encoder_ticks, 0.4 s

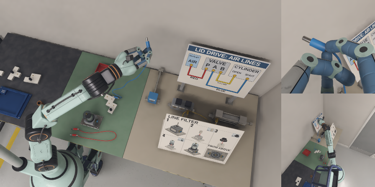R joints 58 6 51 45 34 109, 467 -435 679, 83 -56 -4, -39 -51 -76, 15, tips 0 29 101, 8 -1 141, -10 3 143. Torso joints 154. Base. Camera -12 -549 1408, 37 11 -92, 28 -96 0
2707,2119,2627,2562,2434,3293,15,0,29,101,8,-1,141,-10,3,143,154,0,0,2048

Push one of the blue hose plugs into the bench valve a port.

2707,2119,2627,2563,2434,3293,14,0,28,101,-9,-2,131,7,0,133,154,-4,-54,2048
